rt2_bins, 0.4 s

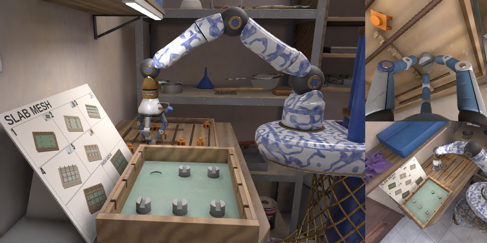R 620 25 50, 1 0 -100, 90 43 0, 45, tips 0 -31 146, 26 15 147, -27 15 147. Base. Camera 448 1049 390, 5 -96 -26, -100 -5 1

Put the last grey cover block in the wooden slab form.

0 129 127 135 128 128 78 174 128 128 128 128 128 128 128 128 128 128 128 128
